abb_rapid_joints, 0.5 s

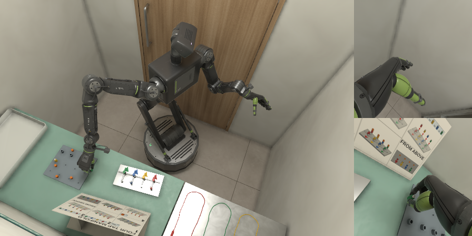R joints 38 132 -99 105 36 -13 102, 89 -717 87, 0 -5 -100, 41 -91 4, 2, tips 15 35 124, 17 58 125, 7 45 63, -10 43 56, -22 42 51. L joints 15 13 -3 130 -13 -87 98, 521 278 184, 82 -29 -49, -29 -95 9, 96, tips 15 12 123, 21 -106 124, 4 -106 125, -13 -107 122, -28 -104 102. Torso joints 470. Base. Camera 757 -723 1542, -35 36 -86, 68 73 3
T_ROB_R: MoveAbsJ [38.0,132.3,-98.9,104.9,35.7,-12.9,101.9], vmax, fine, tool0;
T_ROB_R: g_MoveTo 1.6;
T_ROB_R: Set_thumb [15.5,34.7,124.1];
T_ROB_R: Set_index [16.5,57.8,125.5];
T_ROB_R: Set_middle [6.6,44.8,62.8];
T_ROB_R: Set_ring [-10.0,43.1,55.6];
T_ROB_R: Set_little [-22.0,42.0,50.9];
T_ROB_L: MoveAbsJ [15.0,12.6,-2.6,130.3,-12.7,-86.8,97.8], vmax, fine, tool0;
T_ROB_L: g_MoveTo 96.0;
T_ROB_L: Set_thumb [15.0,12.0,123.1];
T_ROB_L: Set_index [21.1,-105.7,124.2];
T_ROB_L: Set_middle [4.0,-106.2,125.3];
T_ROB_L: Set_ring [-12.6,-106.9,121.5];
T_ROB_L: Set_little [-28.2,-104.4,102.2];
Set_torso [469.5];
Set_base [0.0,0.0,0.0];

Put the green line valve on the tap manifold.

T_ROB_R: MoveAbsJ [35.7,126.2,-81.8,117.3,41.6,-39.4,107.3], vmax, fine, tool0;
T_ROB_R: g_MoveTo 0.0;
T_ROB_R: Set_thumb [17.0,52.5,117.9];
T_ROB_R: Set_index [18.2,41.9,119.0];
T_ROB_R: Set_middle [6.6,44.3,63.0];
T_ROB_R: Set_ring [-10.1,43.3,55.3];
T_ROB_R: Set_little [-21.6,42.0,51.1];
Set_base [0.1,0.0,0.0];
